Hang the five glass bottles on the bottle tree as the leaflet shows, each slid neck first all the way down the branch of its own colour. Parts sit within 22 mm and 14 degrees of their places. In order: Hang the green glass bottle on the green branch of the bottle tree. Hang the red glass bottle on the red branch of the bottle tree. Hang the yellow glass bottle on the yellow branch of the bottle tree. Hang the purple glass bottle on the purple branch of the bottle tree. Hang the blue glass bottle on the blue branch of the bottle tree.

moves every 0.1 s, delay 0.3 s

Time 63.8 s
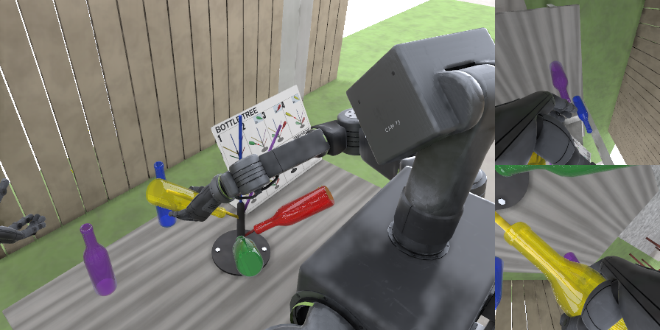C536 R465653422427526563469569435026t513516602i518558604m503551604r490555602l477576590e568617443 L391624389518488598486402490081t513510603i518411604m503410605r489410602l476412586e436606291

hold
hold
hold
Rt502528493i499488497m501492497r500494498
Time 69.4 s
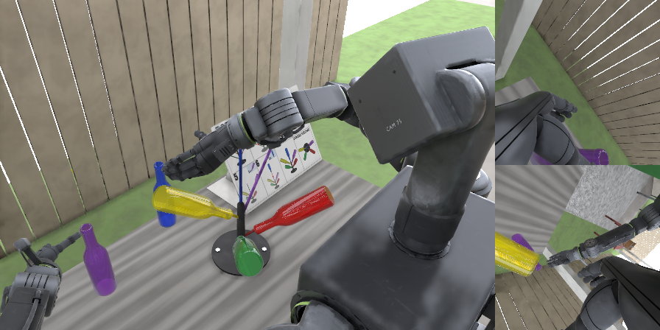C536 R471602403423528557456540420081t513489603i518589604m503590605r490590602l476588586e567598444 L401660394527517595584448486081t513510603i518411604m503410605r489410602l476412586e437616284

R502479504498502505500 L507531492510493515500
L509529493509490514500
L511527494508487513500
L513525496507484512500
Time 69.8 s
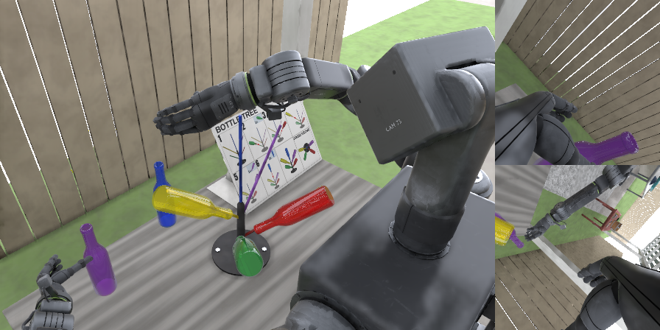C536 R471583406423523559447526420081t513489603i518589604m503590605r490590602l476588586e567592444 L403672392529509595593472475081t513510603i518411604m503410605r489410602l476412586e446639283

L514522500506481511500
L514519503504480510500
L512515504502482507500
L509512504500486504500
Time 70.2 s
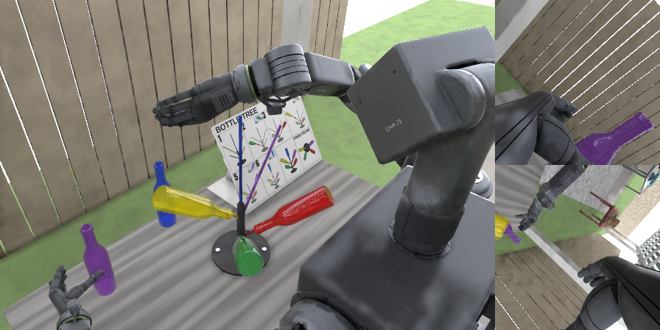C536 R471581407423522559446525420081t513489603i518589604m503590605r490590602l476588586e567592444 L406681391516503599598490484081t513510603i518411604m503410605r489410602l476412586e462659285

L505507502
hold
L501501499
hold
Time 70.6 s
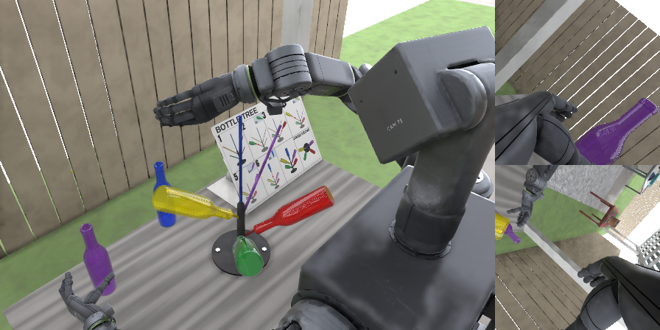C536 R471581407423522559446525420081t513489603i518589604m503590605r490590602l476588586e567592444 L410686392497500600600500503081t513510603i518411604m503410605r489410602l476412586e482673295

hold
hold
hold
hold
